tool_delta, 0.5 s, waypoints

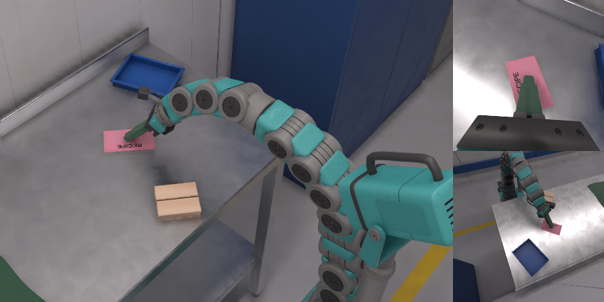R -182 1261 1226, -66 73 16, 23 0 97, 0. Camera 2077, 4 73 68, 100 -5 0

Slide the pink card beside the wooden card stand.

R354467367498489504500
